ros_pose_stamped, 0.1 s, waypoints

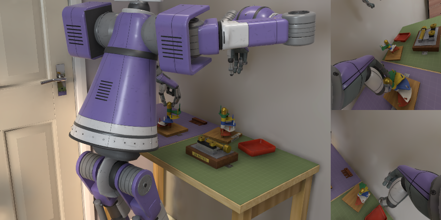R 430 -171 1107, 0 0 -100, 100 0 0, 35, tips 15 22 124, 24 72 125, 7 72 125, -10 40 66. L 402 115 928, 0 0 -100, -57 82 0, 18, tips 15 -30 124, 24 -62 126, 6 -63 125, -10 -43 55. Base. Camera -916 -731 1420, 79 52 -32, 55 -83 1
right_pose: {position: {x: 0.4298, y: -0.1714, z: 1.1066}, orientation: {x: -0.707, y: -0.707, z: 0.002, w: 0.001}}
right_gripper: {position: 0.0354}
right_thumb: {thumb_x: 0.0154, thumb_y: 0.0216, thumb_z: 0.1241}
right_index: {index_x: 0.0237, index_y: 0.0720, index_z: 0.1253}
right_middle: {middle_x: 0.0067, middle_y: 0.0720, middle_z: 0.1251}
right_ring: {ring_x: -0.0097, ring_y: 0.0403, ring_z: 0.0661}
left_pose: {position: {x: 0.4019, y: 0.1148, z: 0.9285}, orientation: {x: -0.299, y: 0.954, z: 0.001, w: 0.001}}
left_gripper: {position: 0.0176}
left_thumb: {thumb_x: 0.0150, thumb_y: -0.0301, thumb_z: 0.1241}
left_index: {index_x: 0.0238, index_y: -0.0621, index_z: 0.1257}
left_middle: {middle_x: 0.0059, middle_y: -0.0634, middle_z: 0.1249}
left_ring: {ring_x: -0.0101, ring_y: -0.0434, ring_z: 0.0555}
base: {forward: 0.0000, left: 0.0000, turn_left: 0.000}

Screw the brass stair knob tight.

right_pose: {position: {x: 0.4292, y: -0.1705, z: 1.1065}, orientation: {x: -0.707, y: -0.707, z: 0.002, w: 0.001}}
right_gripper: {position: 0.0360}
right_thumb: {thumb_x: 0.0153, thumb_y: 0.0221, thumb_z: 0.1238}
right_index: {index_x: 0.0236, index_y: 0.0720, index_z: 0.1252}
right_middle: {middle_x: 0.0067, middle_y: 0.0727, middle_z: 0.1251}
right_ring: {ring_x: -0.0097, ring_y: 0.0403, ring_z: 0.0662}
left_pose: {position: {x: 0.4021, y: 0.1157, z: 0.9281}, orientation: {x: -0.306, y: 0.952, z: 0.000, w: -0.002}}
left_gripper: {position: 0.0192}
left_thumb: {thumb_x: 0.0150, thumb_y: -0.0287, thumb_z: 0.1240}
left_index: {index_x: 0.0241, index_y: -0.0633, index_z: 0.1255}
left_middle: {middle_x: 0.0059, middle_y: -0.0644, middle_z: 0.1249}
left_ring: {ring_x: -0.0101, ring_y: -0.0426, ring_z: 0.0554}
base: {forward: -0.0005, left: 0.0002, turn_left: 0.000}
